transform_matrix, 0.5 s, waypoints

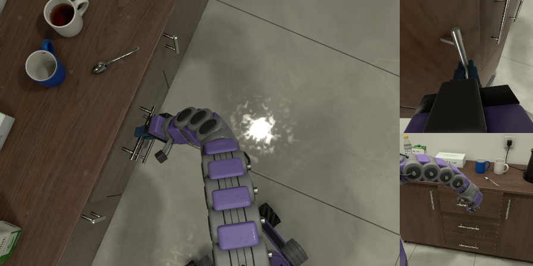R 705 -2 80, 42 57 -70, -65 -36 -67, 12. Base. Camera 490 -47 1592, 7 -6 -100, -61 -79 0
matrix: 0.637 -0.647 0.418 0.705 -0.738 -0.356 0.574 -0.002 -0.222 -0.674 -0.705 0.080; gripper: 0.012
base: 0.000 0.000 0.000

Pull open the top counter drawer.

matrix: 0.631 -0.655 0.415 0.532 -0.743 -0.357 0.565 -0.099 -0.222 -0.665 -0.713 0.077; gripper: 0.000
